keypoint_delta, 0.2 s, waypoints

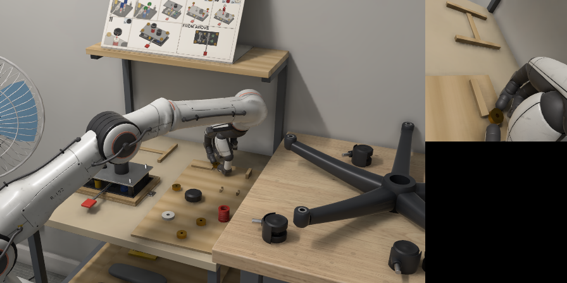R 21 779 1414, -2 100 4, -45 -4 89, 14, tips 24 42 154, 25 92 156, 9 62 106, -14 57 94, -31 56 84. Base. Camera 785, 0 44 90, 100 -1 0

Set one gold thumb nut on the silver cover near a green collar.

R500501500498499505502499497t500501500i500495500m500500500r500500500l501500500 B500500500
